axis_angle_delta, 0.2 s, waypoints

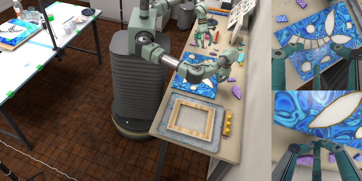R 573 -215 71, 3 9 -100, 39 91 10, 0, tips 0 -6 145, 7 5 147, -7 4 147. L 460 17 189, 22 -41 -89, -24 -90 36, 70, tips 0 43 147, 37 -22 147, -37 -22 147. Base. Camera 141 -1306 1074, -9 68 -73, 99 13 0

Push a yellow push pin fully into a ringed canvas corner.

right position: -0.1 -0.1 0.0; rotation: 0.00 -0.41 -0.91 0.2; thumb: 0.0 0.2 -0.1; index: -0.6 -0.2 -0.2; middle: 0.6 -0.2 -0.2
left position: -0.1 -0.1 0.0; rotation: -0.33 -0.64 -0.70 0.4; gripper: 7.0; thumb: 0.0 0.1 0.0; index: 0.0 0.0 0.0; middle: 0.0 0.0 0.0
base: 3.1 12.1 0.4
